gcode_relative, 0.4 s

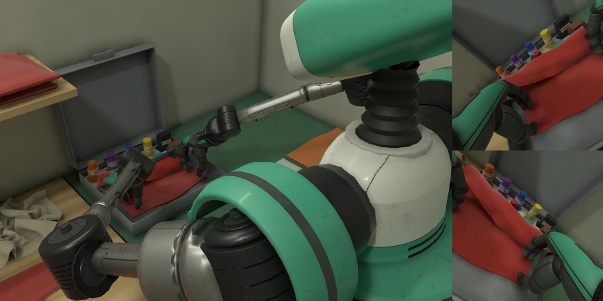R 639 -122 37, 3 6 -100, 99 9 4, 30, tips 15 24 124, 24 69 125, 6 69 125, -10 41 66, -22 39 59. L 631 76 35, 3 -5 -100, -100 4 -4, 30, tips 15 -24 124, 24 -69 125, 6 -69 125, -10 -40 66, -21 -39 60. Base. Camera -194 457 789, 63 -53 -56, -64 -77 0

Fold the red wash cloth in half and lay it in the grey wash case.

T1 G91 G1 X1.2 Y-2.7 Z-16.7 A0.0 B0.2 C0.0 S29.7
T2 G91 G1 X-0.9 Y-0.8 Z-14.6 A0.0 B0.0 C0.0 S29.5
